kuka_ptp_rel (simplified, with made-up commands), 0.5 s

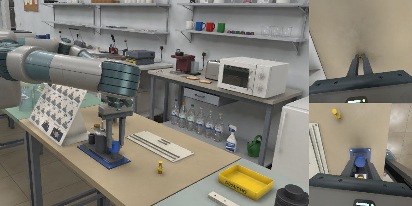R joints 97 76 -113 137 -101 78 -19, 389 -375 88, 0 0 -100, -99 16 0, 41. L joints 88 11 -111 80 -88 69 -21, 642 10 17, 0 0 -100, 100 0 0, 15. Torso joints 769. Base. Camera -244 -1275 590, 66 70 -28, 74 -67 5

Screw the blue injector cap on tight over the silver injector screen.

R: PTP_REL {A1 0.55, A2 -0.01, A3 -0.43, A4 0.64, A5 0.02, A6 0.10, A7 31.52}
R: GRIP(35.3)
L: PTP_REL {A1 0.23, A2 -0.03, A3 -0.23, A4 0.08, A5 0.24, A6 -0.15, A7 0.02}
L: GRIP(9.1)
SET_torso({t1 -0.8})
